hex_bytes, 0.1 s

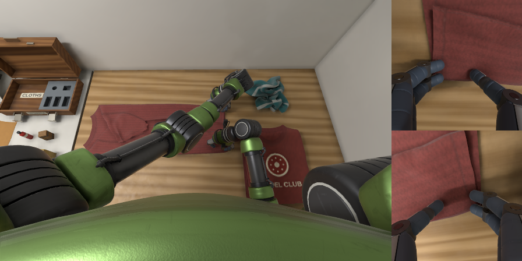R 113 805 245, 0 100 0, 100 0 -9, 39, tips 0 -29 145, 12 27 146, -12 27 146. L 113 805 451, 0 100 0, -100 0 9, 38, tips 0 29 146, 12 -26 146, -12 -27 147. Base. Head 0 68. Camera 827, 0 93 37, 100 0 0

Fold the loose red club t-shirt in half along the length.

800800800800800800B16800800800800800800800800800800800800800800800B1D800800800800800800800800800800800800800800
